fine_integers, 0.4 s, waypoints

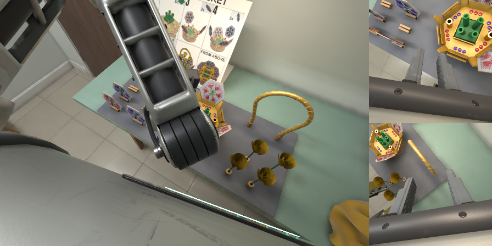R 386 -232 315, 34 41 -85, 77 -64 0, 50. L 293 112 154, 52 32 -79, 5 -94 -35, 22. Base. Head 19 60. Camera 103 22 504, 47 16 -87, 32 -95 0
38565,-23227,31539,-25460,-11933,-7322,5010,29318,11194,15422,-26758,678,-7705,2227,0,0,0,3291,10510

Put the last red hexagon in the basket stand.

38563,-23235,31525,-25467,-11934,-7313,5010,31413,17544,14948,-26308,-5630,-7214,2227,-24,0,1,3300,10492
